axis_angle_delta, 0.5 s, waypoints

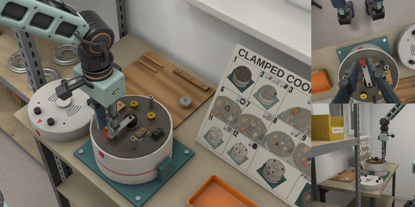R 377 -18 921, 1 0 -100, -12 99 0, 26. Base. Camera 43 -602 1754, 42 51 -75, 76 -65 -2

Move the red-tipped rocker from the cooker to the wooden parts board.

position: -0.1 -0.1 -0.2; rotation: -0.44 0.88 -0.17 0.4
base: 0.0 0.0 0.0
